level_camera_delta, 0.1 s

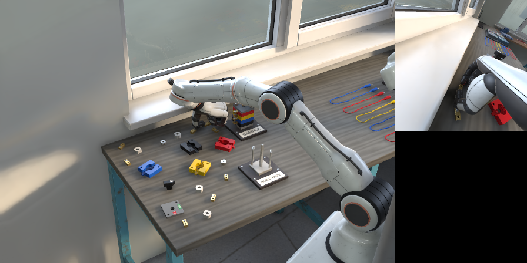R 40 1123 1598, -7 97 25, 86 -7 50, 9, tips 25 43 155, 25 85 157, 9 62 101, -14 57 90, -30 56 81. Base. Camera 1128, 0 59 81, 100 0 0

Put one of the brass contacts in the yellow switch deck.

R500495499500500500491t501511496i502490496m500500496r500500496l501500498
